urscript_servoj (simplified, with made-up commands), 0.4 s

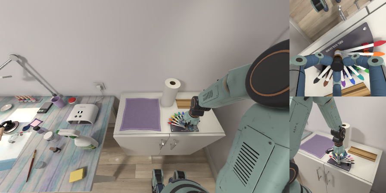R joints 7 20 127 -3 24 -34, 355 -57 57, 0 -4 -100, 87 49 -2, 22, tips 0 -20 132, 15 11 133, -17 8 132. Torso joints 253. Base. Camera 51 215 697, 65 4 -76, 6 -100 0
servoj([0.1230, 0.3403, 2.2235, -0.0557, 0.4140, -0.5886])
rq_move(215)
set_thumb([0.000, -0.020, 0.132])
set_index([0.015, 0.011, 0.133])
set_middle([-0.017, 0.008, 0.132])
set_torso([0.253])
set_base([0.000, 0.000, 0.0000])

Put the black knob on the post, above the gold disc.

servoj([0.1482, 0.3444, 2.2217, 0.0448, 0.4120, -0.8944])
rq_move(243)
set_thumb([0.000, -0.012, 0.128])
set_index([0.005, 0.001, 0.125])
set_middle([-0.006, 0.004, 0.126])
